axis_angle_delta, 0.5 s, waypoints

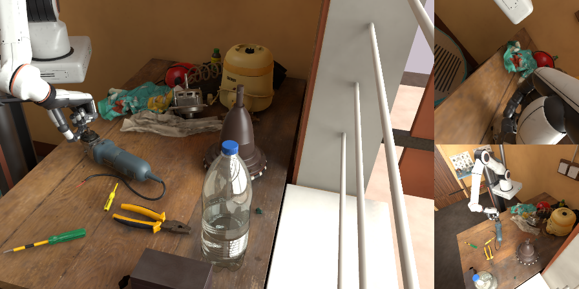R 203 -403 823, 27 -8 -96, 34 94 1, 0, tips 23 55 155, 27 77 157, 9 62 94, -14 58 84, -30 58 75. Base. Camera 442 -1478 1511, 14 81 -56, 99 -15 3

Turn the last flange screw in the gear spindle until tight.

position: 0.0 0.0 0.0; rotation: -0.03 -0.01 1.00 12.2; thumb: 0.0 -0.2 0.0; index: 0.0 0.1 0.0; middle: 0.0 0.0 0.1; ring: 0.0 0.0 0.1; little: 0.0 0.0 0.0
base: 0.0 0.0 0.0
